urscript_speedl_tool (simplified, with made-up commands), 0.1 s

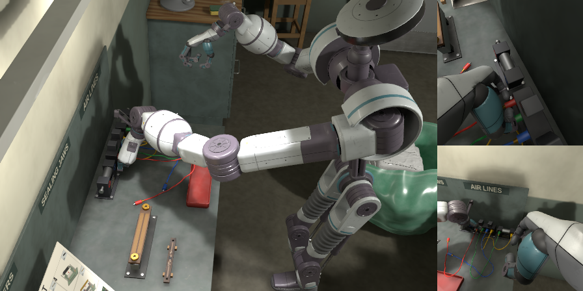R -32 1133 1669, -7 90 -43, -99 0 15, 11, tips 24 36 133, 26 81 135, 9 54 93. L -312 1405 1410, -29 81 52, 13 -50 86, 11, tips 23 -36 133, 26 -80 135, 9 -55 83. Base. Camera 1464, 4 68 73, 100 -5 0

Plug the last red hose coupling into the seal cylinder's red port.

right: speedl(in_tool([0.000, 0.000, 0.000, 0.00, 0.00, 0.00]), a=5)
right: rq_move(231)
right: set_thumb([0.000, 0.000, 0.000])
right: set_index([0.000, 0.000, 0.000])
right: set_middle([0.000, 0.000, 0.000])
left: speedl(in_tool([-0.006, -0.001, -0.015, 0.00, 0.00, 0.00]), a=5)
left: rq_move(228)
left: set_thumb([0.000, 0.000, 0.000])
left: set_index([0.007, 0.012, 0.001])
left: set_middle([0.000, -0.010, 0.031])
set_base([0.000, 0.000, 0.00])
